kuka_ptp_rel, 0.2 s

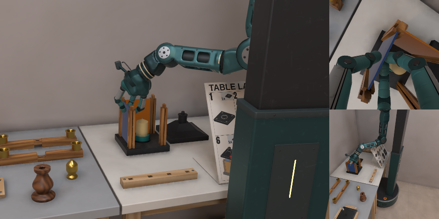R joints -52 -4 93 23 -42 113, 342 314 899, 45 14 -88, 15 -99 -8, 6, tips 0 -14 153, 8 5 152, -9 5 152. Torso joints 845. Base. Camera -1012 539 1350, 92 -24 -31, -23 -97 5

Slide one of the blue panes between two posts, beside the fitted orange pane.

GRIP(13.3)
SET_thumb({thumb_x 0.0, thumb_y -2.3, thumb_z 0.0})
SET_index({index_x 2.8, index_y 1.5, index_z -0.2})
SET_middle({middle_x -2.9, middle_y 1.5, middle_z -0.1})
